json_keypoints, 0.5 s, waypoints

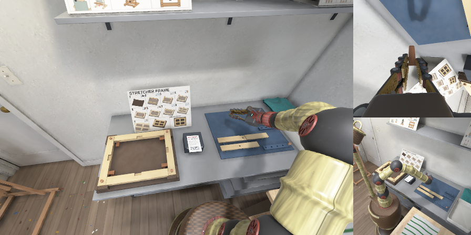R 643 -174 983, 71 40 -58, -70 51 -50, 19. Base. Camera 54 188 1612, 66 0 -75, -1 -100 0
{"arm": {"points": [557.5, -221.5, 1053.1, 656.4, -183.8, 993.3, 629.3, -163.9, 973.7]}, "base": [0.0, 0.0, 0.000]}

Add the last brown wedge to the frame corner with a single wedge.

{"arm": {"points": [550.9, -86.8, 1066.5, 618.4, -21.8, 990.8, 603.2, -24.1, 977.9]}, "base": [0.0, 0.1, 0.000]}
